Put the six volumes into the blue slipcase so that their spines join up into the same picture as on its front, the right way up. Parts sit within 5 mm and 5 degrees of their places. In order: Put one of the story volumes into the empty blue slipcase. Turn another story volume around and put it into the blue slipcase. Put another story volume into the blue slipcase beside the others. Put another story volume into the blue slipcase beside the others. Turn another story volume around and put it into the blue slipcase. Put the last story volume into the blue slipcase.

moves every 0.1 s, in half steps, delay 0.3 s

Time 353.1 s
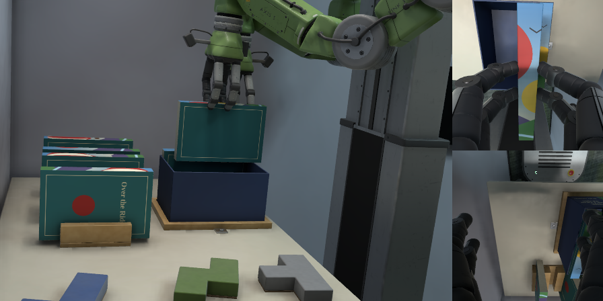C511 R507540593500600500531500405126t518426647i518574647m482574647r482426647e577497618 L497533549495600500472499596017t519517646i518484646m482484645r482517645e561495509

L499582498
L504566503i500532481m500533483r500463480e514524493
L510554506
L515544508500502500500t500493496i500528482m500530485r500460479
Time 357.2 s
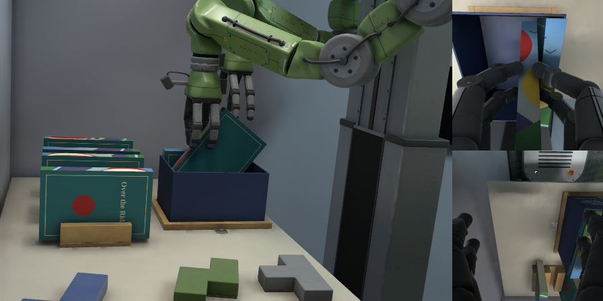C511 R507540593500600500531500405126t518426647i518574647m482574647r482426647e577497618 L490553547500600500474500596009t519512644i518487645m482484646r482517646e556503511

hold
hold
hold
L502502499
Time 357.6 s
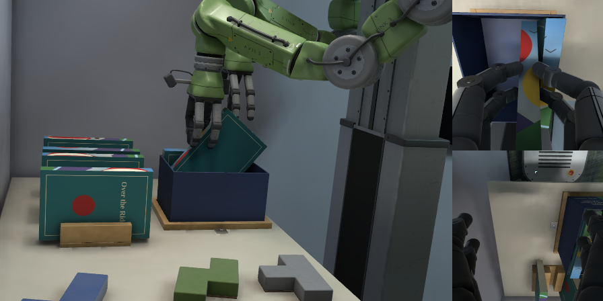C511 R507540593500600500531500405126t518426647i518574647m482574647r482426647e577497618 L490553547498600499473500596009t519512644i518487645m482484646r482517646e558504511

L499504498
Lt500480490i500532481m500535479r500464480
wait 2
Lt500488495i500519491m500521491r500478491
L502504499499500498500t500499500i500502500m500502500r500498500
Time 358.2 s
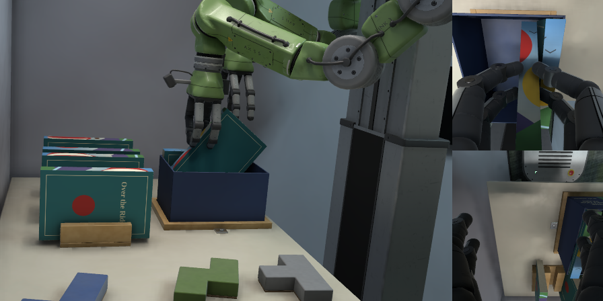C511 R507540593500600500531500405126t518426647i518574647m482574647r482426647e577497618 L490553547498600500473500596009t519512644i518487645m482484645r482517646e558504511

L499502498500500491500t500501500i500499500m500499500r500501500
L496502497503500483500t500502500i500498500m500499500r500501500
L494502496507500474500t500503500i500497500m500499500r500501500
L490500498510500466500t500504500i500497500m500499499r500502499
L488498499510500463500t500510502i500490501m500493500r500507500
L487498497510500461500t500513502i500490501
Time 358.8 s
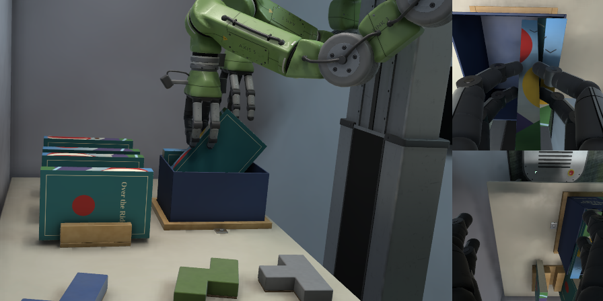C511 R507540593500600500531500405126t518426647i518574647m482574647r482426647e577497618 L490553546504600500473501596010t519513644i518486645m482482646r482520646e555503512

L489498497510500461500t500509502r500504501
L489496497510500463500t500503501i500496501m500497500
L492498497510500463500i500498501
L492498497509500464500
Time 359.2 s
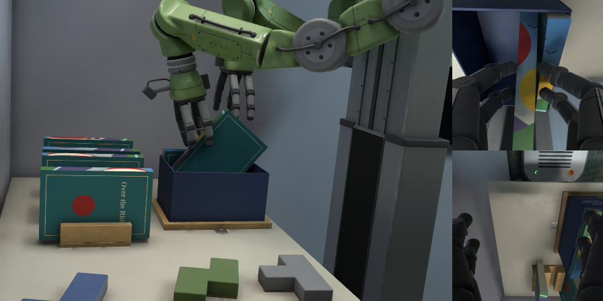C511 R507540593500600500531500405126t518426647i518574647m482574647r482426647e577497618 L488553546530595507474501596028t519523645i518478645m482476646r482525646e541497516

L492500497508500467500
L494500496508500471500t500501500
L496500497506500477500
L499500498503500485500
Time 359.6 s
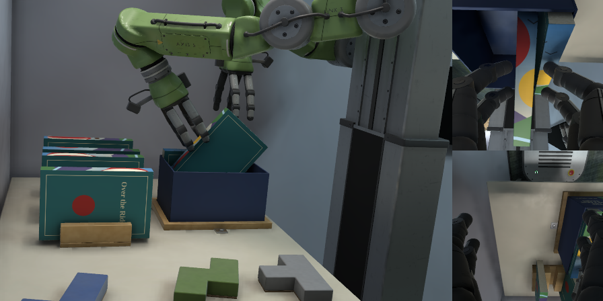C511 R507540593500600500531500405126t518426647i518574647m482574647r482426647e577497618 L486552546556582514474501597036t519526646i518474646m482474646r482526647e525488518

L500500500504500494500
L502500499502500499500
hold
hold
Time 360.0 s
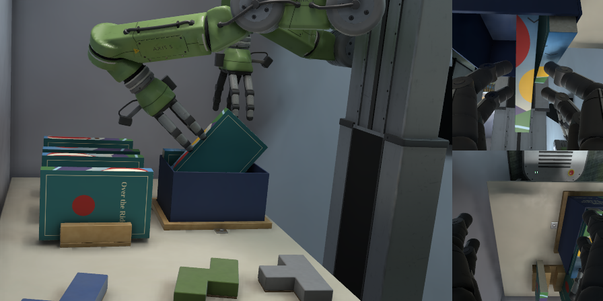C511 R507540593500600500531500405126t518426647i518574647m482574647r482426647e577497618 L485551546570570517474502597037t519527646i518474646m482474646r482526647e513482519

hold
hold
L502498499
hold
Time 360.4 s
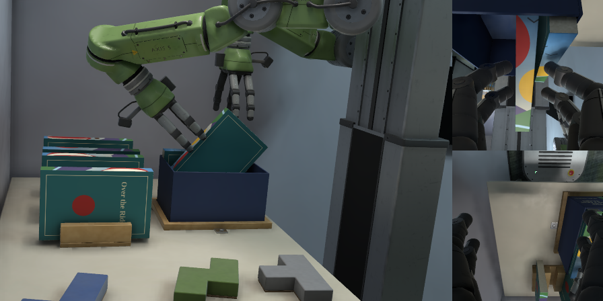C511 R507540593500600500531500405126t518426647i518574647m482574647r482426647e577497618 L485551546570569518474501597037t519527646i518474646m482474646r482526647e512482519

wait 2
L509502500500502500500t500496500i500505500m500504500r500495500
L515506499502504499500
L515506499502504499500t500496500i500505500m500504500r500494500
L513504498500504500500t500496500i500505500m500504500r500494500
Lt500496500i500505500m500504500r500494500
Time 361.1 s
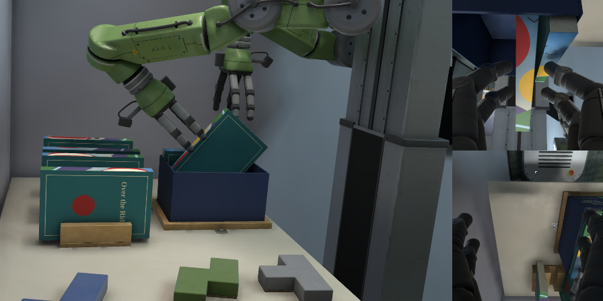C511 R507540593500600500531500405126t518426647i518574647m482574647r482426647e577497618 L486552546570569517475501597035t519526646i518475647m482474646r482525647e512482519

L504500498t500496500i500505500m500504500r500494500
Lt500496501i500500499m500504501r500499500
Lt499500500i500502499m500501500r500497499
Lt500490496i500517494m500515494r500482493
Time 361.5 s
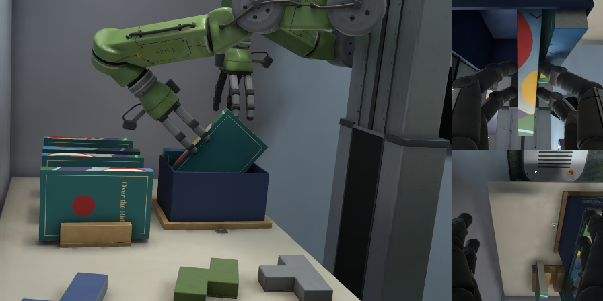C511 R507540593500600500531500405126t518426647i518574647m482574647r482426647e577497618 L488553546571569516478501597023t519520646i518481647m482479646r482519647e514482519

Lt500480490i500531485m500529485r500468484
L504498500501500502500t500473486i500539478m500538478r500460476
L504492500500500504500m500537479
L507482501498500510500t500475487r500462477
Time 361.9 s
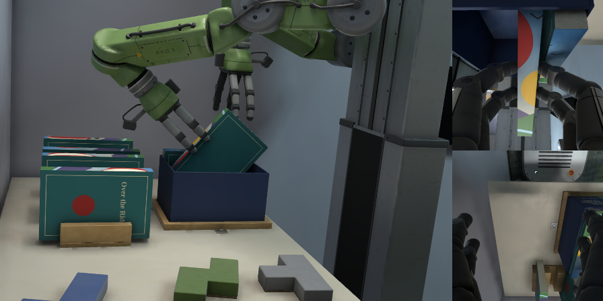C511 R507540593500600500531500405126t518426647i518574647m482574647r482426647e577497618 L488553546571569516477501597019t518518646i518483646m482482646r482517647e514482519

L513472503495498521500
L516464505492498529500
L518458504490498534500
L517458503491498536500
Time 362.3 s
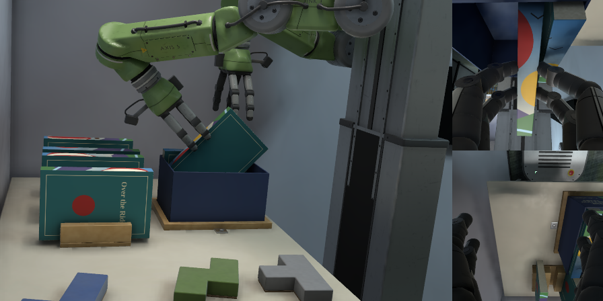C511 R507541593500600500531500405126t518426647i518574647m482574647r482426647e577497618 L488551546567573515477501597017t518517646i518483646m482482646r482516646e517482519

L515460503490500534500
L513460504490498534500
Re500498500 L514460506490498534500e563520488
Re500496500 L516460505490498534500e559528488
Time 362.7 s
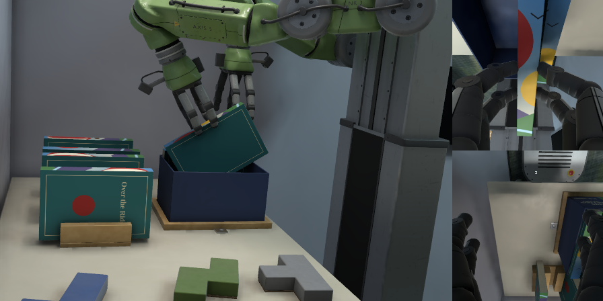C511 R507540593500600500531500405126t518426647i518574647m482574647r482426647e577497618 L491543547544589511475501597017t518517645i518483646m482482646r482516646e535484517

L516460505490498534500
L516462505490498534500
L515466503490500534500
L515470503492500533500
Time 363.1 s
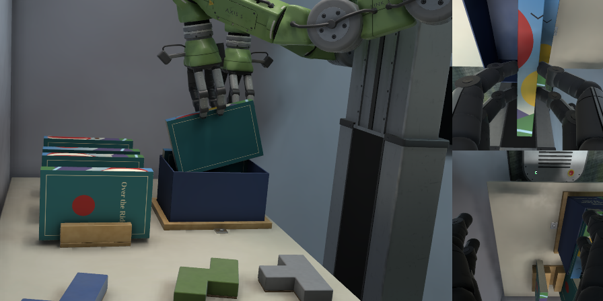C511 R507540593500600500531500405126t518426647i518574647m482574647r482426647e577497618 L494535548518598504473501596017t518517645i518483646m482482646r482516646e549488514

L511476503493498526500
L508482503496498518500
L505488502
L503494501499500503500
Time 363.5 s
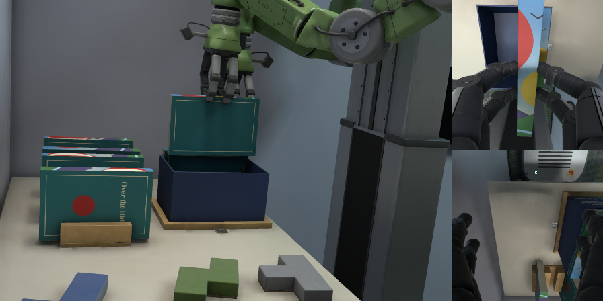C511 R507540593500600500531500405126t518426647i518574647m482574647r482426647e577497618 L496528548493600498473500596017t518517646i518483646m482482646r482516646e559492510

hold
hold
hold
L499510498501500497500
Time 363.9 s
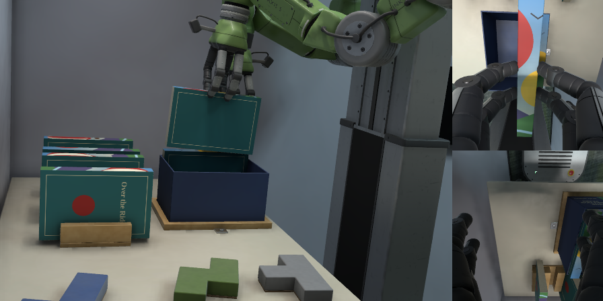C511 R507540593500600500531500405126t518426647i518574647m482574647r482426647e577497618 L497526549486599496472500596017t518517646i518483646m482482646r482516646e562493508

L496522497501498497500
L502528499
L507532501
L504540500504500498500
L495548496504500495500
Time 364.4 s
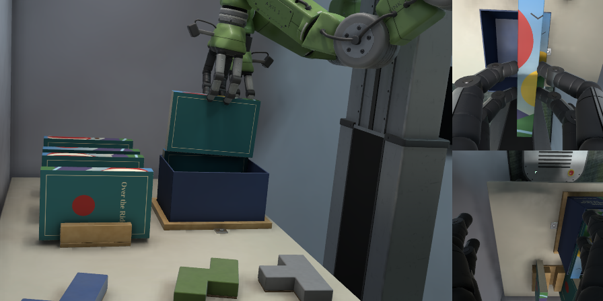C511 R507540593500600500531500405126t518426647i518574647m482574647r482426647e577497618 L496529548488599496471500596017t518517646i518483646m482482646r482516646e562495509

L492560493506500495500
L491568496509500495500
L494566501
L497556504
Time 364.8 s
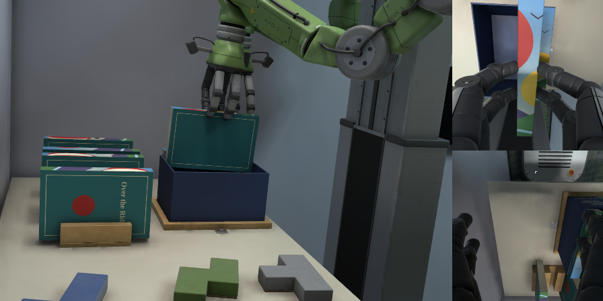C511 R507540593500600500531500405126t518426647i518574647m482574647r482426647e577497618 L497538548490599498471499596017t518517645i518483646m482482646r482516646e563500508

L501536506503500501500
L501520506
L499508503
L500502500
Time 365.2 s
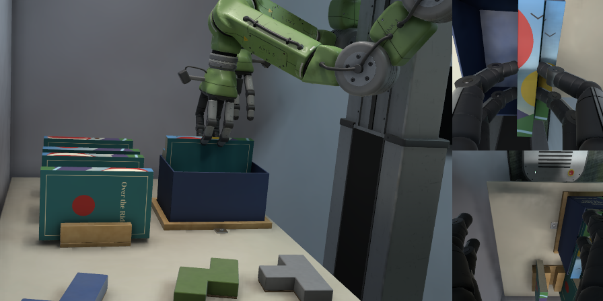C511 R507540593500600500531500405126t518426647i518574647m482574647r482426647e577497618 L495552548492600501471497596017t518517646i518483646m482482646r482516646e563507507

hold
hold
L500498500
hold
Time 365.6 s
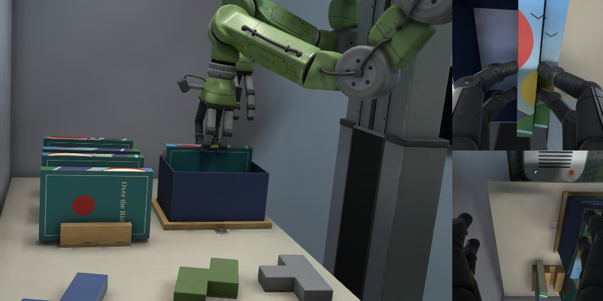C511 R507540593500600500531500405126t518426647i518574647m482574647r482426647e577497618 L495556549492600502471496595017t518517646i518483646m482482646r482516646e564508507

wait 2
Lt500487495i500520492m500520492r500479491
L500496500t500499500i500501500m500501500r500499500
L497490499499500498500t500501500i500499500m500499500r500501500
L491486496t500501500i500499500m500499500r500501500
L474482484500502496500t500502499i500499499m500499499r500501499
L456484471498502492500t500505500i500495500m500496500r500507500
L433488460497502490500t500507500i500493500m500494500r500509500
L417494452498502492500t500505501
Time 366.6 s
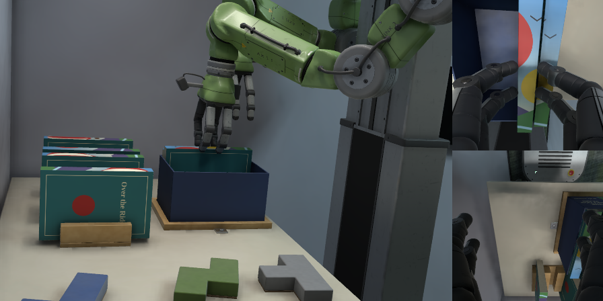C511 R507540593500600500531500405126t518426647i518574647m482574647r482426647e577497618 L494554549492600502471496596021t518518646i518481646m482480646r482518647e563507508

L410498447497502495500t500503501
L409500445m500498501
L409500445t500501500i500499500
L409500445500500500500
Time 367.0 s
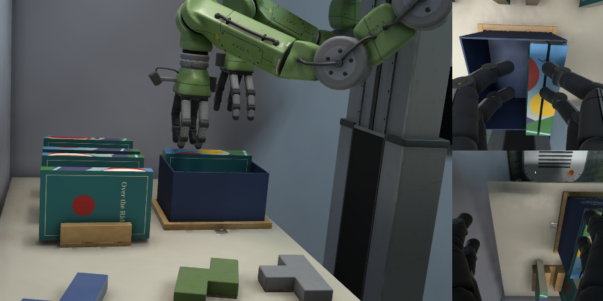C511 R507540593500600500531500405126t518426647i518574647m482574647r482426647e577497618 L481552541499600501472499596033t518525646i518475646m482475646r482525647e551504512

L409500445
L413500448
L425504455
L439508464
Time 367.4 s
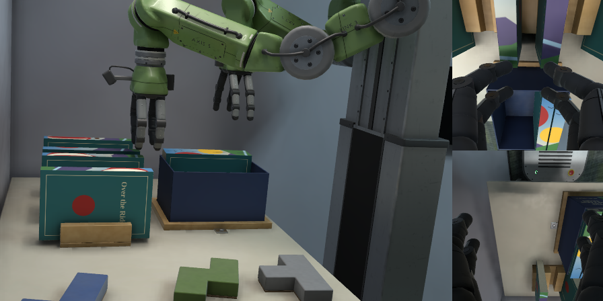C511 R507540593500600500531500405126t518426647i518574647m482574647r482426647e577497618 L461552529501600500473500596036t518526647i518474646m482473647r482526647e534501514

L458508474
L477504485
L493502495
hold
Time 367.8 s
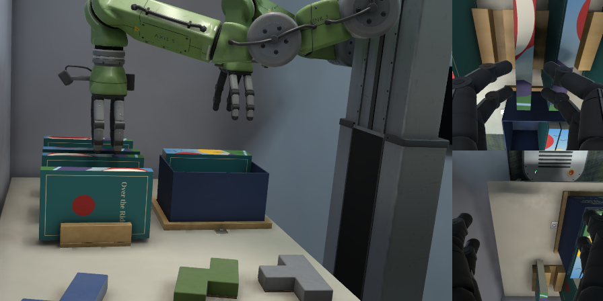C511 R507540593500600500531500405126t518426647i518574647m482574647r482426647e577497618 L444553519502600500473500596037t518526647i518474646m482473647r482526647e519496512

L503498501
hold
L500500500t500497500i500502500m500504500r500497500
L500508500t500495500i500504500m500506500r500495500
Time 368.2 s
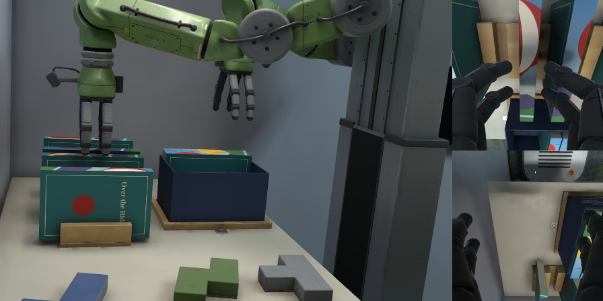C511 R507540593500600500531500405126t518426647i518574647m482574647r482426647e577497618 L440554517501600500473500596037t518526647i518474646m482473647r482526647e517496511

L502518499t500495500m500506500r500495500
L503518501t500495500i500504501m500506500r500495500
L503514501t500495500i500504501m500506500r500495500
L503508501t500495500i500505500m500506500r500495500
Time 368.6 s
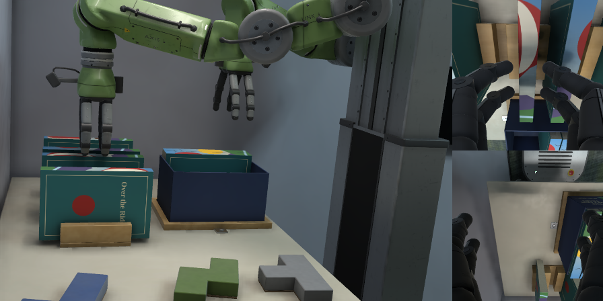C511 R507540593500600500531500405126t518426647i518574647m482574647r482426647e577497618 L440554517501600500473500596032t518524647i518475646m482476647r482524647e516496511

L502504499t500499500i500506500m500501500r500495500
Lt500499500i500502500m500503499r500499500
Lt500489496i500516494m500518493r500484494
Lt500479490i500530485m500532484r500470485
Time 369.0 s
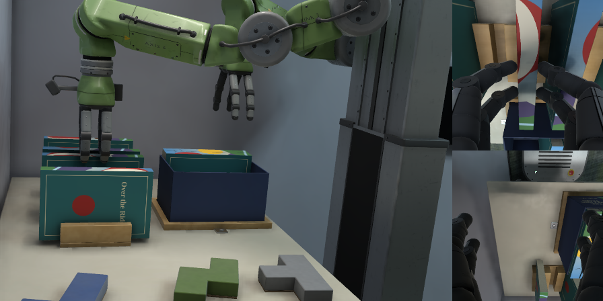C511 R507540593500600500531500405126t518426647i518574647m482574647r482426647e577497618 L440558517501600500473500596022t518518647i518480647m482481648r482519647e516497512

Lt500472485i500539477m500541475r500461476
Li500538478m500540476r500462477
L503486501
L503468501r500463478
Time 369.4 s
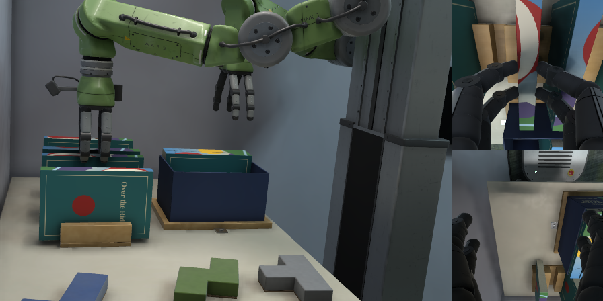C511 R507540593500600500531500405126t518426647i518574647m482574647r482426647e577497618 L440558517501600500473500596018t518516646i518482646m482483647r482517646e516497511

L500438500
L502410499
L502394499
L505390502
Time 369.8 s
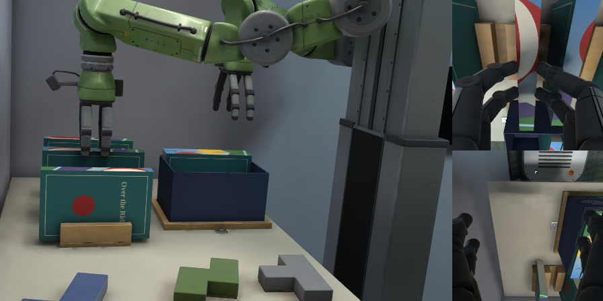C511 R507540593500600500531500405126t518426647i518574647m482574647r482426647e577497618 L440554517501600500473500596017t518516646i518483646m482483647r482516646e517496512

L517402507
L532420515
L555452524
L572476531e562490507
